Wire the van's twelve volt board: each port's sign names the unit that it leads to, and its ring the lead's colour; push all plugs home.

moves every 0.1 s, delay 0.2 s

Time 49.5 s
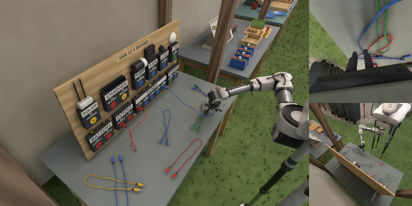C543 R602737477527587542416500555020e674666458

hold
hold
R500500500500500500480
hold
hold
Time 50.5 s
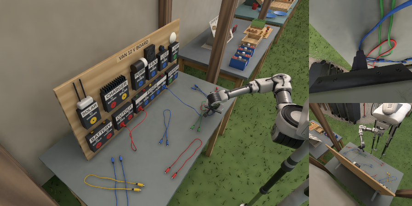C543 R602740478527587542416500555000e674666458

R498472498500498500500
R497464498500498500500e501475498
R496460497499498500500e497461497
R495459498500497499500e497461496
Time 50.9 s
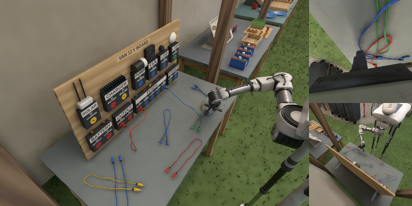C543 R601731477526587542415500553000e674660458

R494460499e498471496
R493461501500498500500e498480496
R491461502499498500500e497480496
R491462502500498500500e495480496
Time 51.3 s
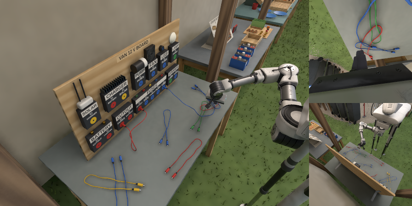C543 R599714476525587543413500550000e673647456

R490461502500498500500e494482497
R490461503500498500500e494483497
R490462503500498500500e493482496
R491461503500498500500
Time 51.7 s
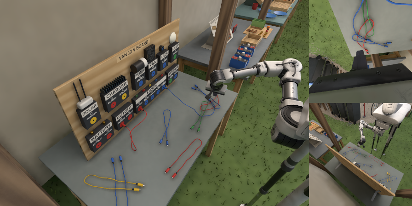C543 R595697477523587543412500547000e671639454

R490461503500498500500
R490461503500498500500
R491464503500498500500
R492469502e492484495
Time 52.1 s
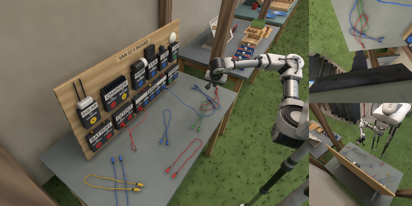C543 R591680479522587544410500544000e668632453

R494478501501499500500
R497487501
hold
R500499501
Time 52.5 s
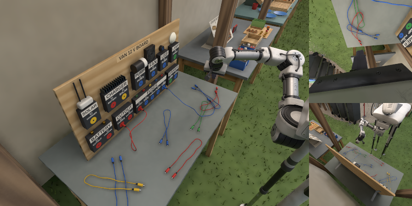C543 R588668479521587545409500542000e665627451

hold
hold
hold
R505516500500500499519
R510533501
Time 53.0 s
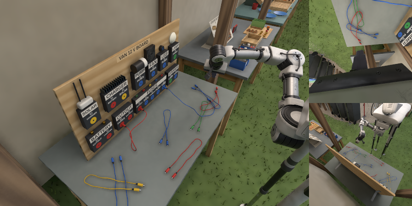C543 R588667480521587545409500542000e665627451

R513545502500501500500e514519504
R515549502e515519503
R516550501500501500500
R516550501
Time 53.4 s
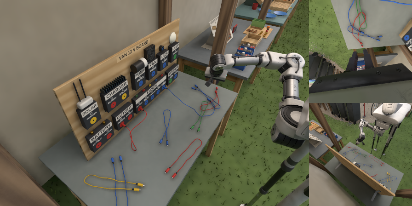C543 R593685480522587545410500543019e670635453

R515551501500501500500e512524503
R515551501e511522502
R514550501e510523502
R512548501500501500500e508524503
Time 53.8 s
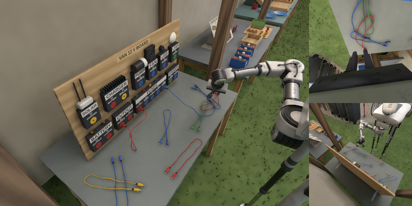C543 R600707480523586545410500544019e676645454

R509544500e504522503
R506539500e500520503
R502533500e499517503
R501529500e497515503
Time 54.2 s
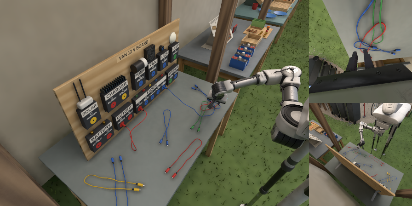C543 R604726481523586545411501545019e678655456

R500525500e497513503
R500521500
R500517500
R500513500
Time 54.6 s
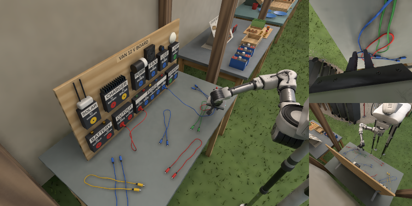C543 R604737481523586545411501545019e677660457

R500507500
hold
R500501500499500500481
hold
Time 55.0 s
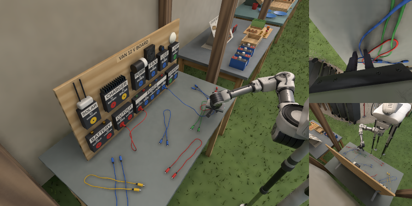C543 R604740481523586545411500545019e676663457

hold
R500501500500500500500
hold
hold
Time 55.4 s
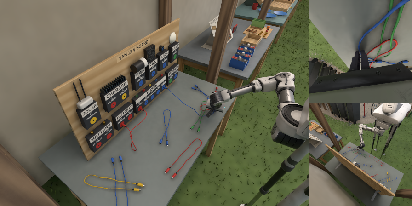C543 R604740481523587545411500545002e676663457

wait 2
R500489499
R499477498e502485498
R497466497500499500500e503478497
R496461496e502479497
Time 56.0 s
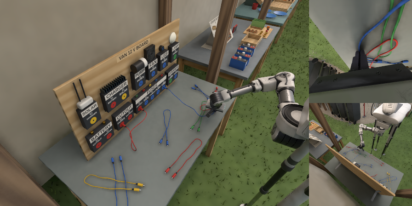C543 R604737480523587544411500545002e677660457

R496459497500499500500e500479497
R495460497e501478496
R493460499500499500500
R491460500
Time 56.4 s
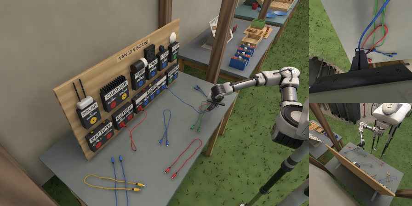C543 R602721479522587545410500544002e677651455

R490460501500499500500
R490461501e492481498
R490461502500499499500e491480498
R489461502500498499500e491480497
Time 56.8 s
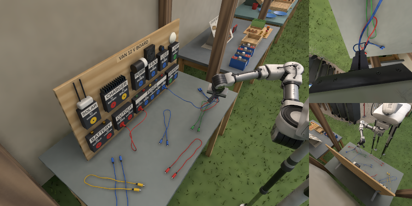C543 R598704479521587545409500542002e675643454

R489461501e491482497
R490461501e491482497
R490461502500499500500e490482496
R489462502e490483496
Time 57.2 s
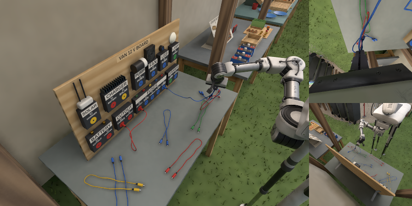C543 R594687480521587545409501541002e671635453

R490466502501499500500
R492472501501499500500
R495483500
R498492501
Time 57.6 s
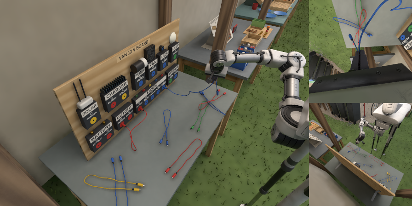C543 R589671481520587546408500540002e667629452

hold
hold
hold
hold
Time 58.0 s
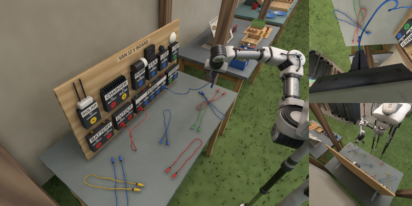C543 R588668481520587546408500539002e666628451

hold
hold
hold
hold
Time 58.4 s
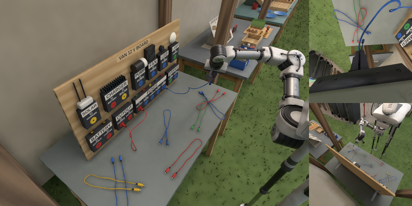C543 R588668481520587546408500539002e666628451

hold
hold
hold
hold
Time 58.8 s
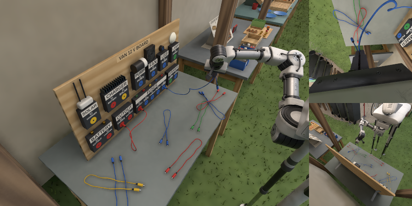C543 R588668481520587546408500539002e666628451

hold
hold
hold
hold
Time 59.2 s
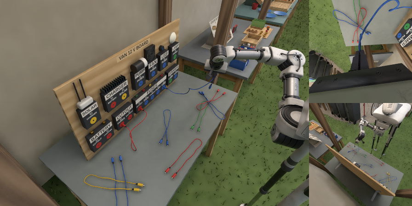C543 R588668481520587546408500539002e666628451

hold
hold
hold
hold
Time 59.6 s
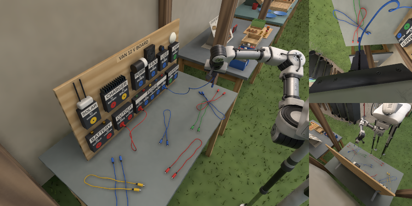C543 R588668481520587546408500539002e666628451

hold
hold
hold
hold
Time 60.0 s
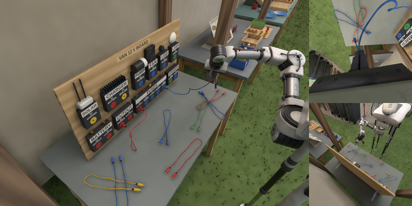C543 R588668481520587546408500539002e666628451

hold
hold
hold
hold
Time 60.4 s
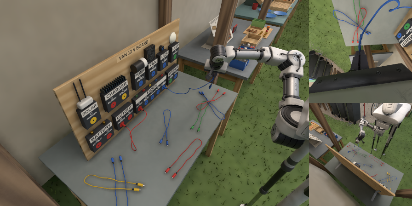C543 R588668481520587546408500539002e666628451

hold
hold
hold
hold
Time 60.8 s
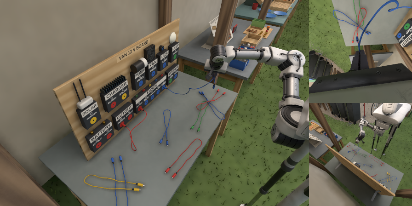C543 R588668481520587546408500539002e666628451

hold
hold
hold
hold
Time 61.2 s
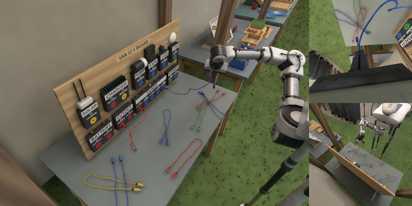C543 R588668481520587546408500539002e666628451

hold
hold
hold
hold
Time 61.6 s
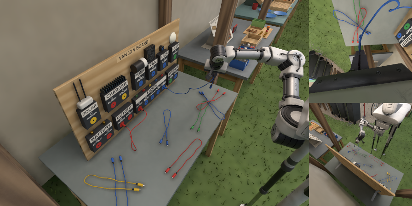C543 R588668481520587546408500539002e666628451

hold
hold
hold
hold
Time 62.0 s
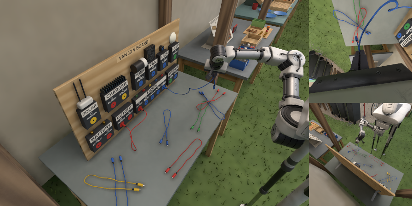C543 R588668481520587546408500539002e666628451

hold
hold
hold
hold
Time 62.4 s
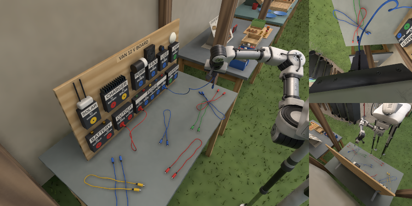C543 R588668481520587546408500539002e666628451

hold
hold
hold
hold
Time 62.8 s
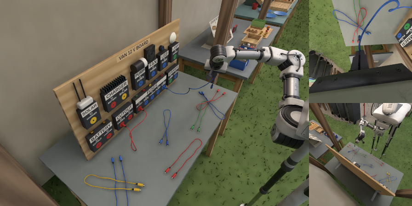C543 R588668481520587546408500539002e666628451

hold
hold
hold
hold
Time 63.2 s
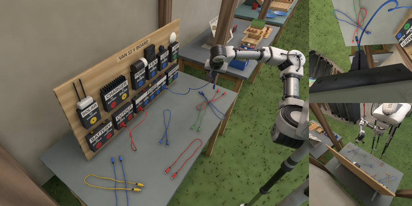C543 R588668481520587546408500539002e666628451

hold
hold
hold
hold
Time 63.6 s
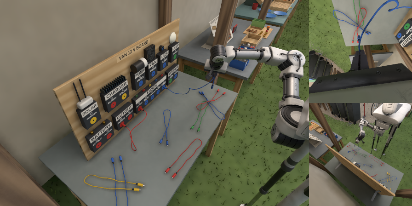C543 R588668481520587546408500539002e666628451

R490507495
R479515489500499500500
R471522485e473503508
R468525484500498500500e469504508
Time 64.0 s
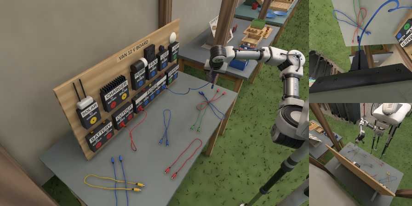C543 R586670479520587546408500539002e662629453

R467525484e467506508
R467525484e467509508
R469527485500499501500e468511507
R473528486e471512506
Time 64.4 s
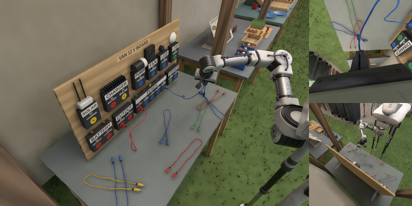C543 R572680473519586546407501537002e648631457

R477528488500499500500e475512505
R480528490e477513504
R483529492e481514504
R486529493e484516504
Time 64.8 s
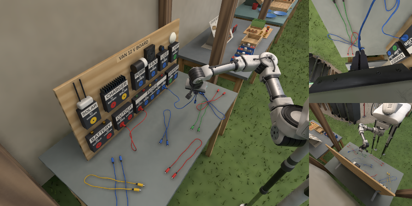C543 R561692467519586547407501536002e636637459

R488528493e485515503
R488528493e485514502
R489527491e484513501
R490526488e485514501
